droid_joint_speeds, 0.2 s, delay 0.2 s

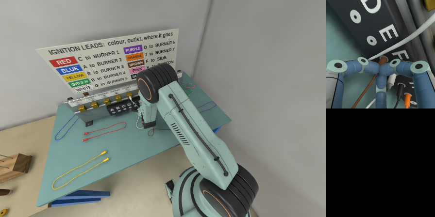R joints -17 50 115 20 -57 55, 611 129 888, 91 0 -42, 21 -87 45, 2, tips 0 -10 132, 4 3 130, -10 7 132. Torso joints 301. Base. Camera 37 181 1547, 58 -24 -78, -38 -92 0

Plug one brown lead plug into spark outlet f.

[-0.02, -0.01, 0.07, 0.01, -0.06, 0.02, 0.86, 0.000, -0.051, 0.011, 0.046, 0.030, 0.016, -0.050, 0.029, 0.011, 0.000, 0.002, 0.000, 0.00]
